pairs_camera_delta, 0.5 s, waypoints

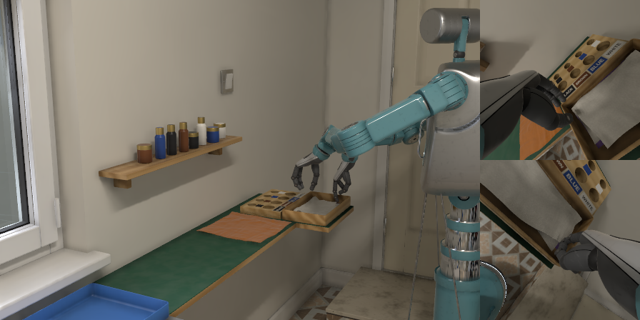R 441 134 2317, 47 88 6, -75 36 56, 0, tips 33 78 94, 28 110 121, 5 40 64. L 244 97 2148, 0 98 21, 86 11 -50, 26, tips 15 -26 124, 21 -67 125, 4 -67 126. Base. Camera 678, -1 -98 -21

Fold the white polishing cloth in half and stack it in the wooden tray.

R: position x=-8 y=-4 z=+10 rotation rx=+0.4 ry=+0.3 rz=+0.1 thumb thumb_x=+0 thumb_y=+0 thumb_z=+0 index index_x=+0 index_y=+0 index_z=+0 middle middle_x=+0 middle_y=-1 middle_z=+1 | L: grip=+1 thumb thumb_x=+0 thumb_y=+1 thumb_z=+0 index index_x=+0 index_y=+0 index_z=+0 middle middle_x=+0 middle_y=+0 middle_z=+0 | base forward=+0 left=+0 turn_left=+0.0
